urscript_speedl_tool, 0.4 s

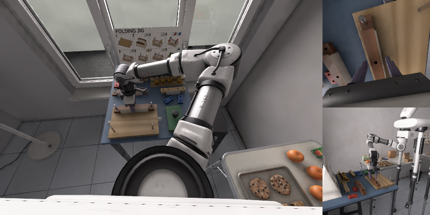R -154 564 405, 0 100 0, 8 0 -100, 51. Base. Head 1 55. Camera 619, 0 82 57, 100 0 0

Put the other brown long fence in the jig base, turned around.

speedl(in_tool([0.001, -0.058, -0.095, -0.02, -0.02, 1.26]), a=5)
rq_move(137)
set_base([0.000, 0.000, 0.000])
set_head([0.00, 0.00])
